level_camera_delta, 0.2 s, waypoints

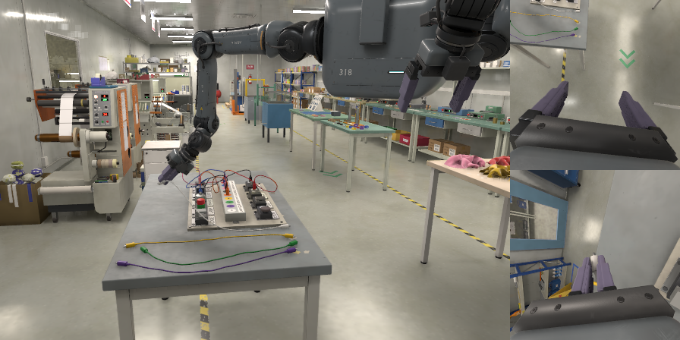R -352 400 1432, -70 71 -1, 62 62 48, 13. L 342 56 760, -2 87 50, 100 0 3, 94. Base. Camera 1408, 0 24 97, 100 -1 0

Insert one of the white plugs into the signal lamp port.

R512497515487513497487 L500500500 B500500500
